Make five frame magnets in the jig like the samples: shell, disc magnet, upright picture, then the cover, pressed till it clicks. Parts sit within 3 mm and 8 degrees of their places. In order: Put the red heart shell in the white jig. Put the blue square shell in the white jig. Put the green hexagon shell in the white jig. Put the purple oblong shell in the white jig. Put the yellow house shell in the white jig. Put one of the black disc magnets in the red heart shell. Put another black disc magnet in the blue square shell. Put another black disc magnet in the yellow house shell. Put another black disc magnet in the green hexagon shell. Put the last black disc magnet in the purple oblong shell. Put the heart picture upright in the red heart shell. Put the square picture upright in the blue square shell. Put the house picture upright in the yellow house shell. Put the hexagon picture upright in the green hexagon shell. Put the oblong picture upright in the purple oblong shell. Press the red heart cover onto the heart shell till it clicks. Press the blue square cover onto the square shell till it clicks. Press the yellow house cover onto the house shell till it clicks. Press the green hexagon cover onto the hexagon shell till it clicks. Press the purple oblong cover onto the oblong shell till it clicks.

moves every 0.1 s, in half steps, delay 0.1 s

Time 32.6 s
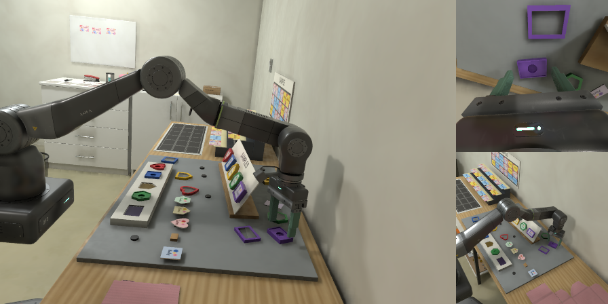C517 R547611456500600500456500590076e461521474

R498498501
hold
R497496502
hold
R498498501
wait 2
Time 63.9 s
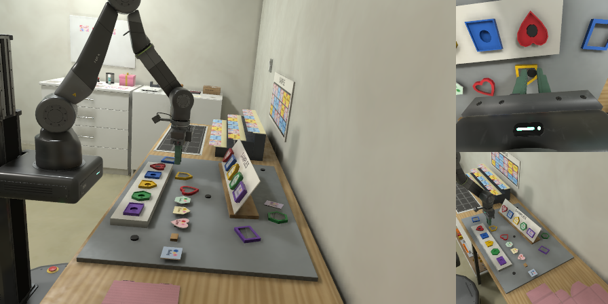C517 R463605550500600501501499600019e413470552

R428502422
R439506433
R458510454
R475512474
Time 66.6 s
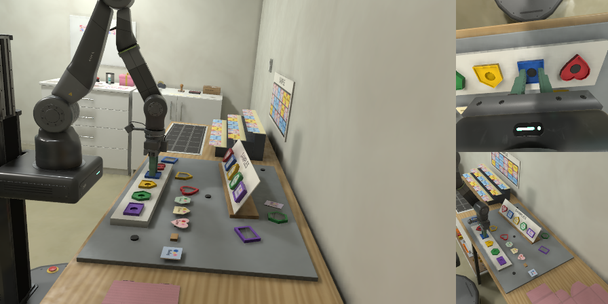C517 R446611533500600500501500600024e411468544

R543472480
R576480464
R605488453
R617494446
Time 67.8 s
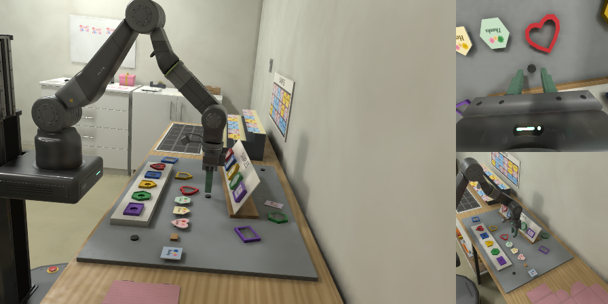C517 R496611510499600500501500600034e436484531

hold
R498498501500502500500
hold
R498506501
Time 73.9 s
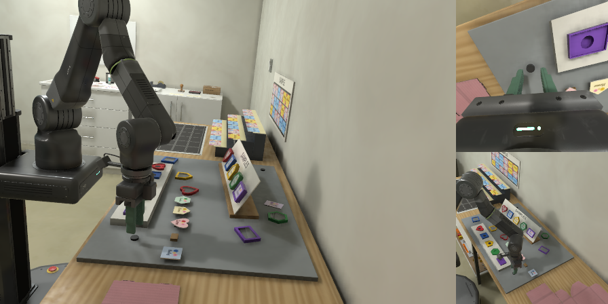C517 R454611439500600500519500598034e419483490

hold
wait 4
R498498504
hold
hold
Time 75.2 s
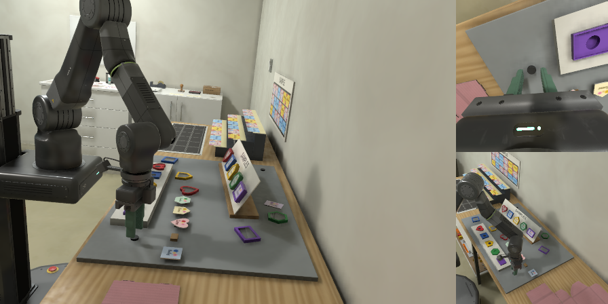C517 R454614439500600500519500598034e420485489

hold
hold
R498498501
R498498501500500500482
hold
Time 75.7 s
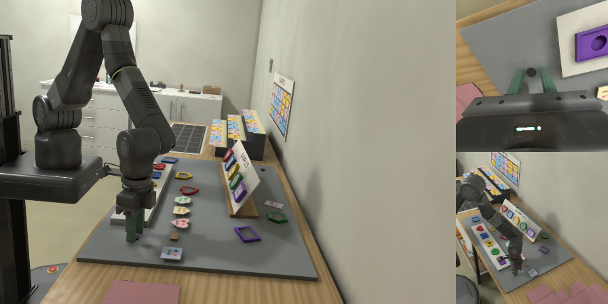C517 R454616439500600500519500598034e421486488

hold
hold
hold
hold
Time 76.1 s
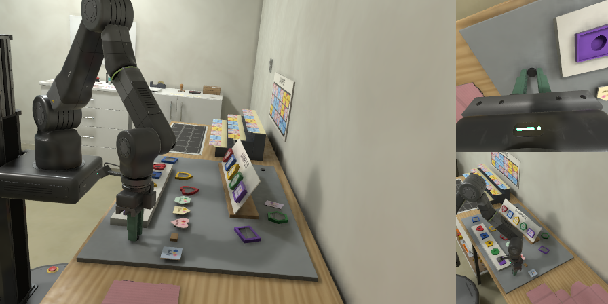C517 R454616439500600500519500598019e421486488

R498498501500500500495
hold
hold
R498486504
R497472512500502500500
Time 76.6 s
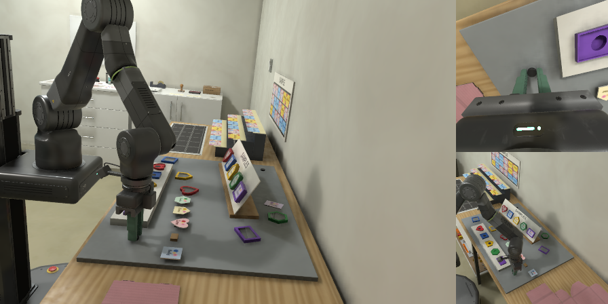C517 R454616439500600500519500598018e421486488

R492462542500508500500
R490466553500510500500
hold
R498496507
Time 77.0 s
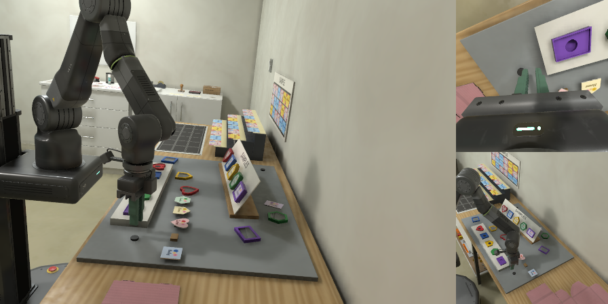C517 R453610447500600500523500597014e418480494

hold
hold
R501498484500502500520
R504498469
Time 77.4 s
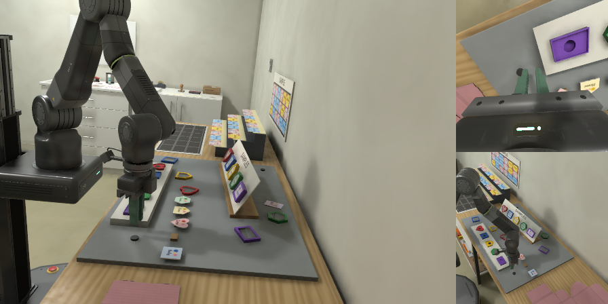C517 R453610446500600500524500597014e418480495

R505504464499502498500
R502510470
R501508482
hold
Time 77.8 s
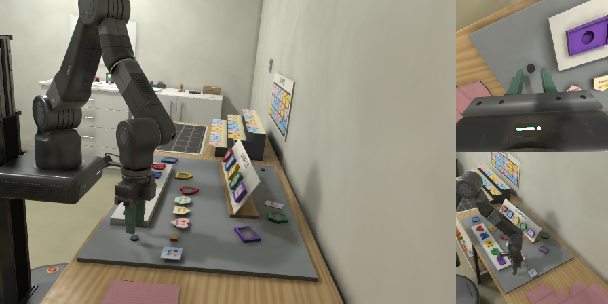C517 R454611439500600500525500597034e419483490

hold
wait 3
R498514504
R498526504
R500526503
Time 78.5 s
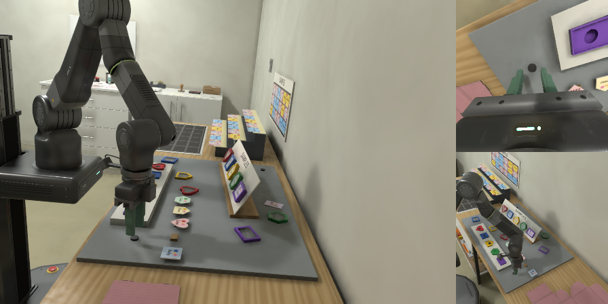C517 R454612439500600500525500597034e419484490

R498514501
R498506501
hold
hold
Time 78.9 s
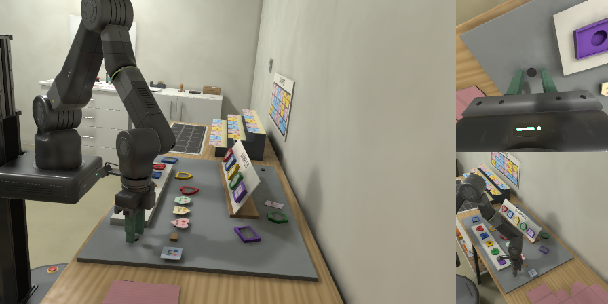C517 R454616439500600500525500597034e421486488

R498498501500500500481
hold
hold
hold
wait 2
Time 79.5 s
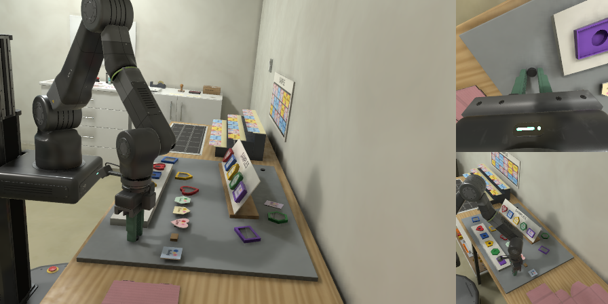C517 R454617439500600500525500597019e421486488

hold
R498498501500500500496
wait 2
R499486506
R497472512500502500500
R492460542500508500500
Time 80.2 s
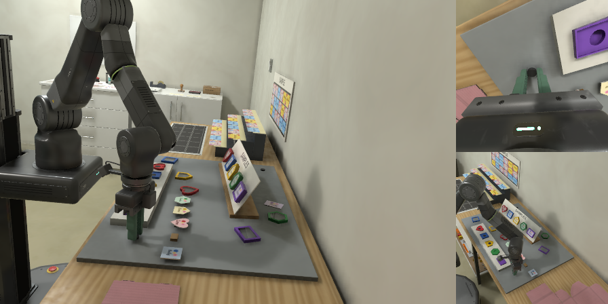C517 R454615439500600500525500597019e421486488

R487458575500512500500
R483464606500514500500
R481474620502518499500
R480482626502520499500
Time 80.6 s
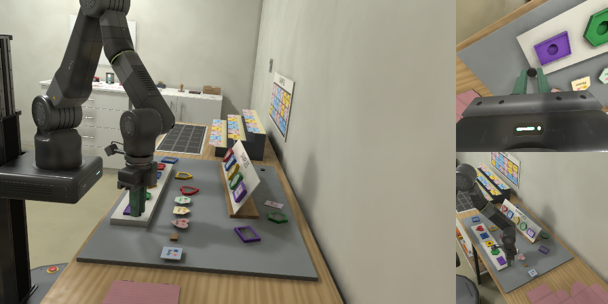C517 R451607456500600499534501594019e416477499

R479490624500520500500
R479498614501516502500
R484504598503514500500
R488508567502510499500
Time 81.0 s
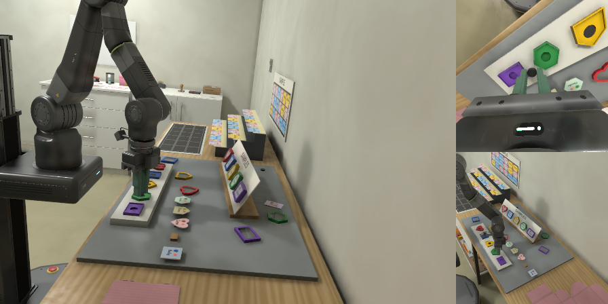C517 R447606481500600499546501589019e411470514

R494510538502506499500
R495506516
R499502506
hold
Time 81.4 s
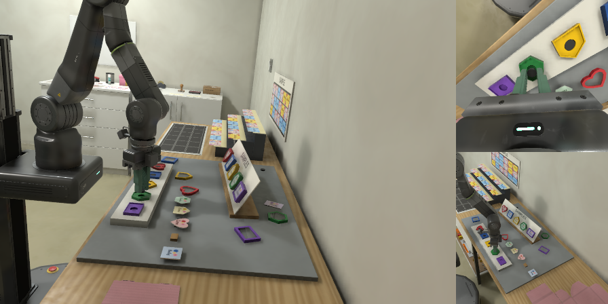C517 R446607489500600500550500587019e411469519

hold
R497508500
R497518500
R500518500
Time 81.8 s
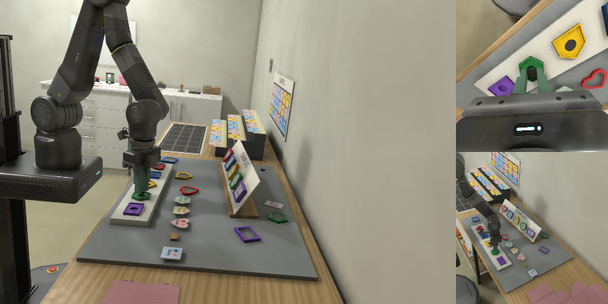C517 R446609489500600500550500587019e412469519

R500512500500500500510
R498506501500500500504
hold
hold
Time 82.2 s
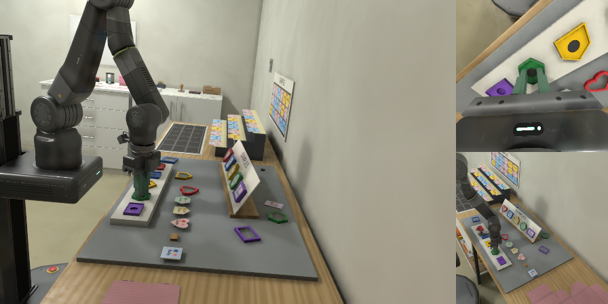C517 R446611489500600501550500587019e414471517

hold
hold
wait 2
R501486502
R506472508498500501511
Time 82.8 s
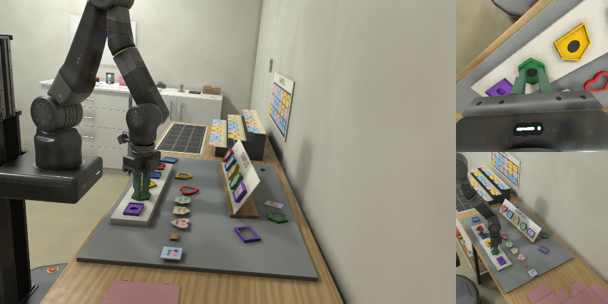C517 R446611489500600501550500587023e414471517

R528468529497496500500
R553470555500492500500
R573468572500490500500
R583466582500488500500
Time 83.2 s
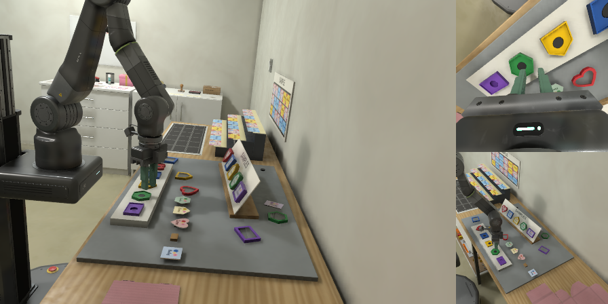C517 R452605495500600500547500588033e412468523

R586466586502488499500
R584468587502488499500
R584468587502486499500
R586466586500486500500
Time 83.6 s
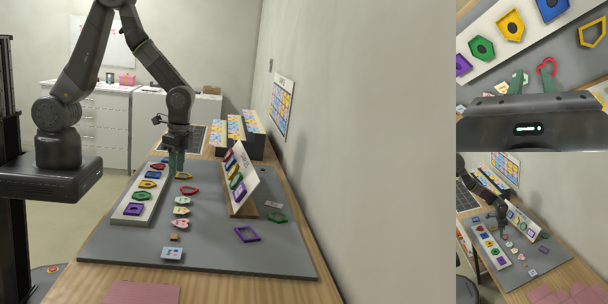C517 R471598512500600499539501592034e414469533

R586466586500488500500
R586466586502488499500
R584466584502488499500
R584466584502488499500
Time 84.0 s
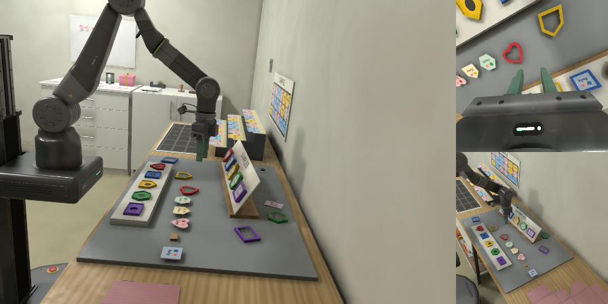C517 R490591531500600499530501595034e420472541

R586466586502488499500
R586468586502486499500
R586476586500486500500
R586484586500488500500
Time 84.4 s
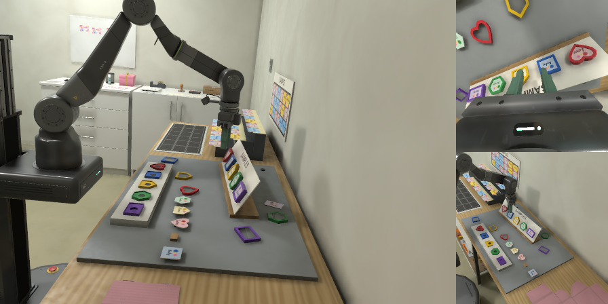C517 R508584549500600500521500598034e428479549

R587494587502488499500
R586504586502488499500
R580532578502488499500
R572560571502488499500
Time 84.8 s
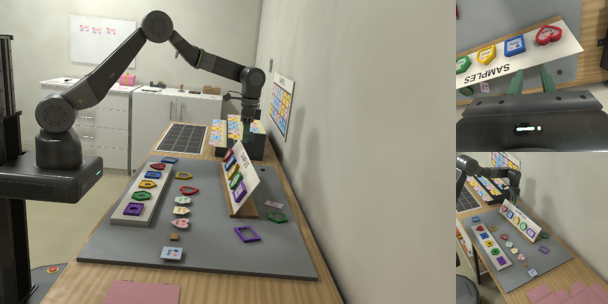C517 R527583568499600499512501599034e441492559

R563582563502490499500
R557590555500492497500
R548586546500494497500
R540574540502494499500
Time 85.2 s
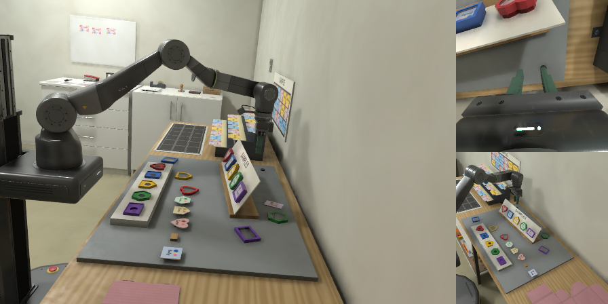C517 R542599582499600499505501600034e454513568

R527552525
R514532512
R505512504500498497500
hold
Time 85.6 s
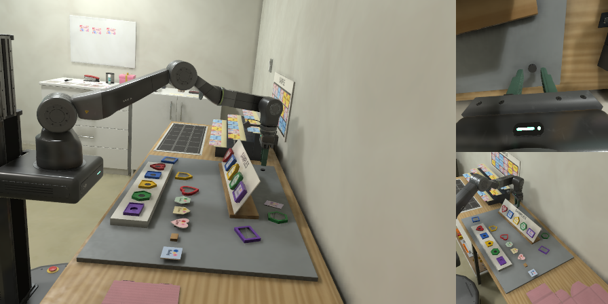C517 R548611588500600500502500600034e460528572

R497498500500500500500
hold
hold
hold
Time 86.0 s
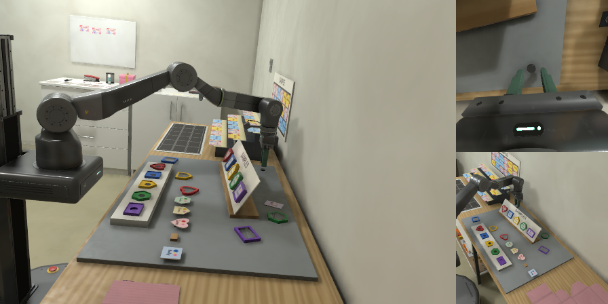C517 R548612589500600500501500600034e460529572

hold
R499496496
R498496494
hold
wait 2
